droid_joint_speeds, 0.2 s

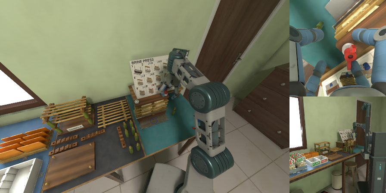R joints 2 -48 25 65 45 90 -47, 545 254 239, -1 0 -100, 67 75 0, 75, tips 0 -47 157, 47 0 157, 0 47 157, -47 0 157. Torso joints 594. Base. Head 25 45. Camera 14 199 706, 64 30 -71, 42 -91 0

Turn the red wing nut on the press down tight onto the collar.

[0.69, -0.80, -0.02, 0.02, 0.34, -0.01, -0.22, 0.52, 0.000, 0.000, 0.000, 0.000, 0.000, 0.000, 0.000, 0.005, -0.001, 0.000, 0.000, 0.000, 0.000, 0.000, 0.000, 0.00, 0.00, 0.00]
